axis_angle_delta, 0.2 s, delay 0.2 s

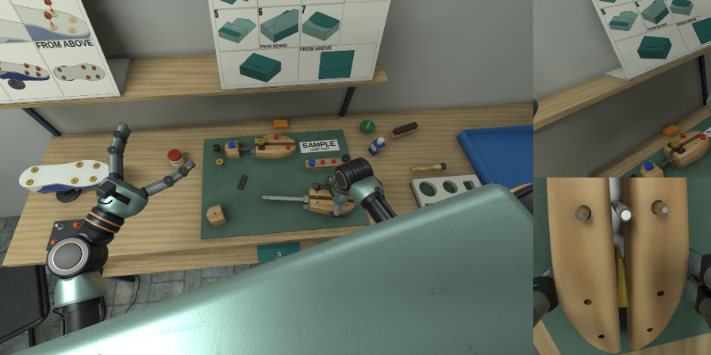R 354 -336 37, 11 -5 -99, 92 -37 12, 84, tips 0 -52 147, 12 49 148, -12 50 148. L 467 99 386, 71 -70 10, -65 -70 -31, 126, tips 0 75 145, 12 -74 147, -12 -74 147. Base. Camera 113 -22 821, 44 -15 -88, -33 -95 0

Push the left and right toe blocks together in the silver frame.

right position: -0.1 0.1 0.0; gripper: 11.0; thumb: 0.0 -1.8 0.0; index: 0.0 1.9 0.1; middle: 0.0 1.7 0.0
left position: 0.0 0.0 0.0
